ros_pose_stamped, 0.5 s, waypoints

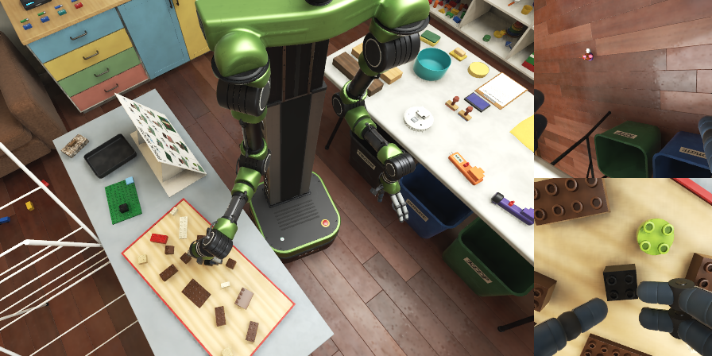R 298 -498 833, -1 -2 -100, 48 87 -2, 22, tips 0 -20 130, 12 19 131, -12 19 131. L 369 236 873, 55 3 -84, -83 -5 -55, 126, tips 0 75 145, 12 -74 147, -12 -73 147. Base. Camera 709 -360 2107, -46 13 -88, 34 94 -3
right_pose: {position: {x: 0.2985, y: -0.4983, z: 0.8335}, orientation: {x: -0.250, y: -0.968, z: 0.012, w: 0.003}}
right_gripper: {position: 0.0221}
right_thumb: {thumb_x: 0.0000, thumb_y: -0.0203, thumb_z: 0.1296}
right_index: {index_x: 0.0115, index_y: 0.0189, index_z: 0.1307}
right_middle: {middle_x: -0.0115, middle_y: 0.0190, middle_z: 0.1305}
left_pose: {position: {x: 0.3695, y: 0.2357, z: 0.8727}, orientation: {x: -0.696, y: 0.659, z: -0.197, w: 0.208}}
left_gripper: {position: 0.1261}
left_thumb: {thumb_x: 0.0000, thumb_y: 0.0752, thumb_z: 0.1454}
left_index: {index_x: 0.0115, index_y: -0.0741, index_z: 0.1465}
left_middle: {middle_x: -0.0115, middle_y: -0.0735, middle_z: 0.1465}
base: {forward: 0.0000, left: 0.0000, turn_left: 0.000}

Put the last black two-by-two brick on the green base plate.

right_pose: {position: {x: 0.2982, y: -0.4979, z: 0.8089}, orientation: {x: -0.246, y: -0.969, z: 0.012, w: 0.002}}
right_gripper: {position: 0.0224}
right_thumb: {thumb_x: 0.0000, thumb_y: -0.0206, thumb_z: 0.1298}
right_index: {index_x: 0.0115, index_y: 0.0190, index_z: 0.1306}
right_middle: {middle_x: -0.0115, middle_y: 0.0194, middle_z: 0.1305}
left_pose: {position: {x: 0.3693, y: 0.2357, z: 0.8727}, orientation: {x: -0.696, y: 0.659, z: -0.197, w: 0.208}}
base: {forward: 0.0001, left: 0.0000, turn_left: 0.000}
